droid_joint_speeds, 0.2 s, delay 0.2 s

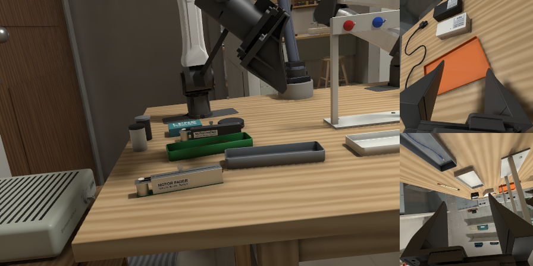R joints -1 3 108 47 47 -57, 408 -213 124, 28 68 -67, -91 40 3, 75. L joints -34 -63 165 31 58 109, 288 303 107, 81 -9 -58, -48 -66 -57, 75. Camera 991 -452 231, -95 15 -28, 19 98 -11

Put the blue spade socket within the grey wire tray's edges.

done
